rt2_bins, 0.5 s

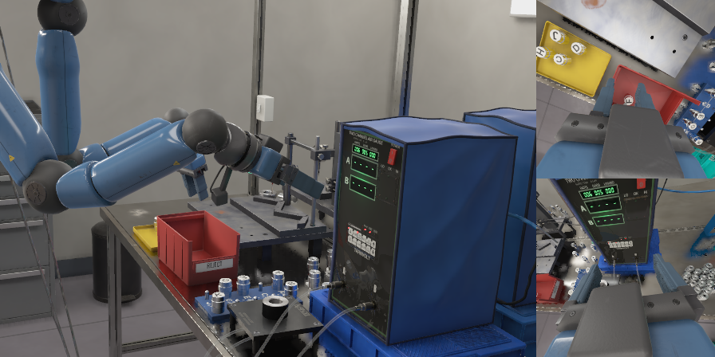R 721 -107 398, 60 64 -49, 73 -69 0, 94. L 334 485 188, 19 27 -95, 83 -56 0, 39. Base. Camera 925 -1306 707, -21 95 -24, 97 22 4

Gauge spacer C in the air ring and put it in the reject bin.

0 128 128 128 128 128 128 0 63 186 97 125 129 193 148 128 128 128
